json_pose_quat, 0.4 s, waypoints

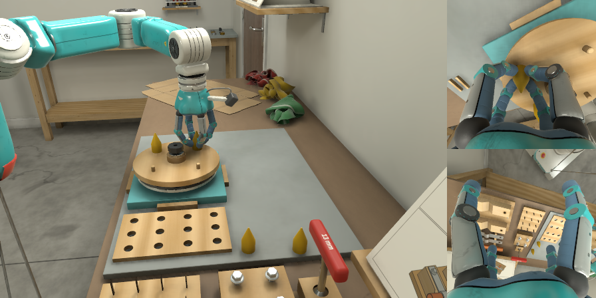R 403 -112 321, 0 0 -100, 0 100 0, 126, tips 0 -73 123, 72 0 123, 0 72 123, -72 0 123. L 381 445 87, 1 0 -100, 77 -64 1, 17, tips 0 15 122, 16 0 121, 0 -15 122, -15 0 120. Base. Camera 732 -188 425, -37 82 -45, 92 40 -2
{"right": {"position": [0.403, -0.112, 0.321], "rotation": [0.000, 0.000, -1.000, -0.001], "gripper": 0.126, "thumb": [0.000, -0.073, 0.123], "index": [0.072, 0.000, 0.123], "middle": [0.000, 0.072, 0.123], "ring": [-0.072, 0.000, 0.123]}, "left": {"position": [0.381, 0.445, 0.087], "rotation": [0.001, 0.904, 0.427, 0.007], "gripper": 0.017, "thumb": [0.000, 0.015, 0.122], "index": [0.016, 0.000, 0.121], "middle": [0.000, -0.015, 0.122], "ring": [-0.015, 0.000, 0.120]}, "base": [0.000, 0.000, 0.000]}

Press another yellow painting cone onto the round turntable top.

{"right": {"position": [0.404, -0.110, 0.321], "rotation": [0.000, 0.000, -1.000, 0.000]}, "left": {"position": [0.379, 0.446, 0.086], "rotation": [-0.001, 0.904, 0.427, 0.000], "gripper": 0.001, "thumb": [0.000, -0.010, 0.105], "index": [-0.017, 0.000, 0.096], "middle": [0.000, 0.019, 0.095], "ring": [0.016, 0.000, 0.096]}}
